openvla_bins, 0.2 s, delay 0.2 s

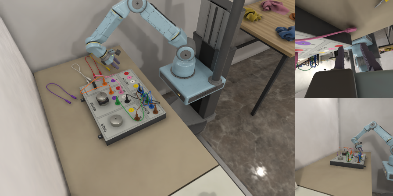R -184 -191 1305, 60 54 58, 2 -74 67, 38. Base. Camera 918, -2 -67 -74

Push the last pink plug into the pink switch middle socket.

128 133 134 128 128 117 133 128 128 128
